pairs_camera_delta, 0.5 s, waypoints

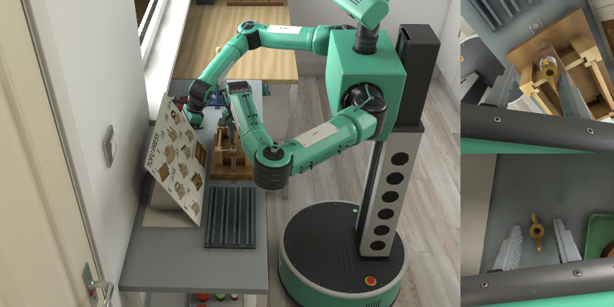R -185 -73 2015, -34 81 48, -33 -59 74, 38. L 28 -36 1743, 1 78 63, -71 -43 55, 52. Base. Camera 1219, -1 -78 -63

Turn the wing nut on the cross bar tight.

R: position x=+1 y=+0 z=+1 rotation rx=+0.0 ry=+0.0 rz=+0.0 | L: position x=+27 y=+17 z=-21 rotation rx=-0.1 ry=-15.8 rz=-13.0 | base forward=+0 left=+0 turn_left=+0.0
